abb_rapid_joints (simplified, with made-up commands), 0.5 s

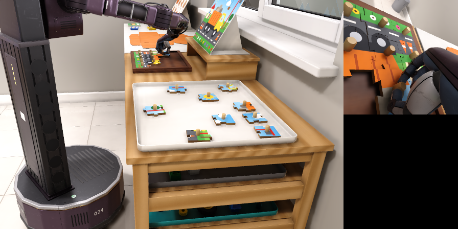R joints 74 30 -86 61 117 -70 -82, 546 -83 768, 3 2 -100, -23 97 1, 3, tips 16 27 90, 16 48 91, 6 37 54, -9 34 49, -18 34 44. Torso joints 558. Base. Camera -492 -1239 1161, 63 65 -43, 73 -69 2
MoveAbsJ [74.4,29.6,-85.8,61.5,117.1,-69.6,-81.7], v10, fine, tool0;
g_MoveTo 2.5;
Set_thumb [15.6,27.5,90.3];
Set_index [15.8,47.9,91.4];
Set_middle [5.6,37.3,54.3];
Set_ring [-8.6,34.4,48.6];
Set_little [-18.0,33.9,44.0];
Set_torso [557.6];
Set_base [0.0,0.0,0.0];

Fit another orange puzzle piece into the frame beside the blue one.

MoveAbsJ [73.9,29.1,-85.8,60.8,116.9,-69.4,-82.1], v10, fine, tool0;
g_MoveTo 7.8;
Set_thumb [15.4,23.0,90.5];
Set_index [15.5,52.3,91.7];
Set_ring [-8.6,34.5,48.6];
Set_little [-18.1,33.3,43.9];
Set_base [-0.1,-0.1,0.0];
